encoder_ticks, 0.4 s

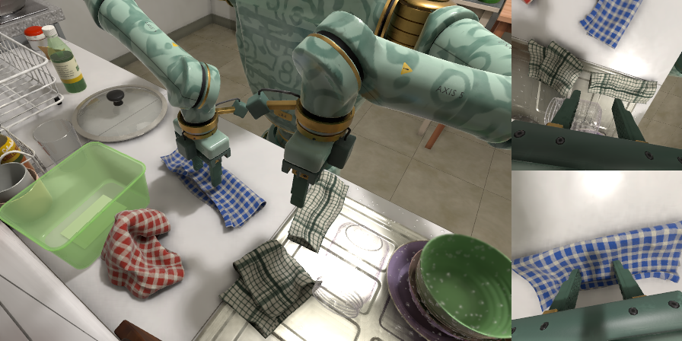R joints 117 10 -109 97 -105 85 -111, 478 5 328, -1 0 -100, 18 98 0, 51. L joints 110 51 -80 115 142 -125 24, 477 224 442, 1 0 -100, -100 -8 -1, 50. Torso joints 195. Base. Camera 770 325 810, -55 -37 -75, -58 82 2
3374,2156,806,3151,857,3017,788,51,3297,2632,1135,3361,3666,621,2318,50,195,0,0,2048

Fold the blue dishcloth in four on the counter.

3351,2153,793,3145,840,2996,800,51,3297,2632,1135,3360,3665,621,2317,50,195,0,0,2048
